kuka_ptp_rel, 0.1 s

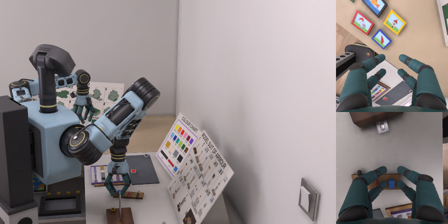R joints 129 8 -138 127 -65 42 130, 297 -79 32, -8 -9 -99, -73 68 0, 21, tips 19 -18 131, 19 19 131, -19 19 131, -19 -19 131. L joints 104 81 -96 95 93 -97 -153, 444 457 165, 0 0 -100, 98 21 0, 27, tips 19 22 131, 19 -22 131, -19 -21 131, -19 21 131. Torso joints 643. Base. Camera -627 -1516 931, 60 73 -31, 78 -63 2

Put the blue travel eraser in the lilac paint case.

R: PTP_REL {A1 0.01, A2 -0.02, A3 -0.03, A4 0.02, A5 -0.01, A6 -0.05, A7 0.02}
R: GRIP(21.4)
L: GRIP(27.4)
